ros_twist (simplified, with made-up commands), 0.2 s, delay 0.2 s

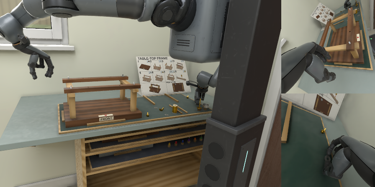R 319 -359 9, 0 0 -100, 61 -79 0, 7, tips 17 28 107, 25 61 109, 6 44 74, -13 40 66. L 516 503 239, -1 1 -100, -37 93 1, 45, tips 16 -16 124, 26 -77 125, 6 -77 124, -13 -41 66. Base. Camera -419 670 432, 76 -58 -29, -60 -80 4

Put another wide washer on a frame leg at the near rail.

right_twist: {linear: {x: 0.000, y: 0.000, z: 0.000}, angular: {x: 0.00, y: 0.00, z: 0.00}}
right_gripper: {position: 0.000}
right_thumb: {thumb_x: 0.005, thumb_y: 0.006, thumb_z: 0.002}
right_index: {index_x: 0.000, index_y: 0.000, index_z: 0.000}
right_middle: {middle_x: 0.000, middle_y: 0.000, middle_z: -0.014}
right_ring: {ring_x: 0.000, ring_y: 0.000, ring_z: -0.013}
left_twist: {linear: {x: 0.000, y: 0.000, z: 0.000}, angular: {x: 0.00, y: 0.00, z: 0.00}}
left_gripper: {position: 0.045}
left_thumb: {thumb_x: 0.000, thumb_y: 0.000, thumb_z: 0.000}
left_index: {index_x: 0.000, index_y: 0.000, index_z: 0.000}
left_middle: {middle_x: 0.000, middle_y: 0.000, middle_z: 0.000}
left_ring: {ring_x: 0.000, ring_y: 0.000, ring_z: 0.000}
cmd_vel: {linear: {x: 0.000, y: 0.000}, angular: {z: 0.00}}
